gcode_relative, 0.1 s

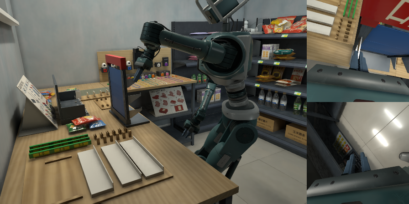R 260 -304 557, 52 -15 -84, -85 -15 -50, 17. L 487 99 1058, 42 36 -84, 65 -76 0, 2. Base. Camera 114 1208 1274, 23 -93 -28, -97 -23 -4

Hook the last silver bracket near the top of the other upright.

T2 G91 G1 X0.0 Y0.1 Z-1.1 A0.0 B0.0 C0.0 S0.3
